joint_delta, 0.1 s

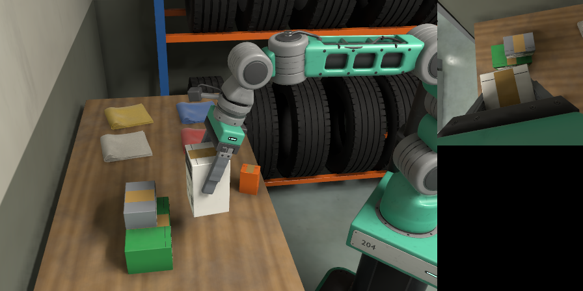R joints 46 -10 37 70 -6 63 -1, 450 -369 204, 27 -21 -94, -63 -78 -1, 80. Torso joints 470. Camera 1001 77 750, -67 -50 -55, -60 80 1

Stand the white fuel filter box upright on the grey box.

R508632443370517550516490
